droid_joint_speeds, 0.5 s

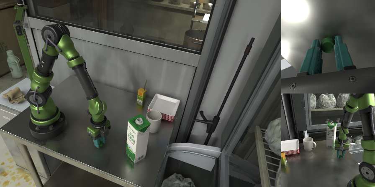R joints 23 19 -24 133 6 36 -6, 211 -212 30, 0 0 -100, 89 47 0, 26. Camera 84 -812 782, 37 71 -60, 91 -41 8

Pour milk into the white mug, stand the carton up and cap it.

[0.05, -0.33, 0.08, -0.17, -0.48, 0.51, -0.86, 0.80]
